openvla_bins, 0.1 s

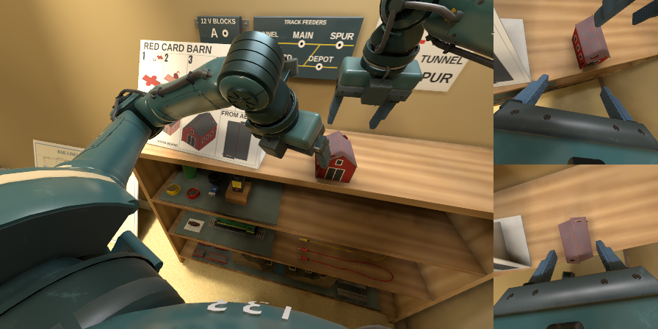R 227 -96 399, 10 52 85, 96 17 -21, 74. L 102 -24 372, 47 36 81, 74 34 -58, 99. Base. Camera 331, 0 -77 -64

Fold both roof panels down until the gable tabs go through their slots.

128 126 120 131 128 128 221 128 128 128 128 128 128 230 128 128 128
